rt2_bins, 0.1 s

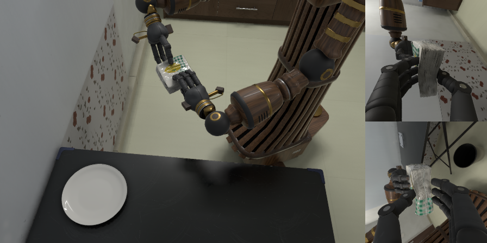R 537 -37 913, -5 85 -53, 3 -53 -85, 31, tips 0 -30 145, 23 19 148, 0 19 148, -23 18 148. L 524 60 904, 10 -98 -16, -2 15 -99, 27, tips 0 24 145, 23 -20 146, 0 -21 147, -23 -20 146. Camera 807 750 1713, -22 -53 -82, -93 37 1

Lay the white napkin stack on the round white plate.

0 128 128 129 123 127 128 225 128 128 128 128 127 128 128 128 128 128 128 128 128 128 128 128 128 128 231 128 128 128 128 128 128 128 128 128 128 128 128
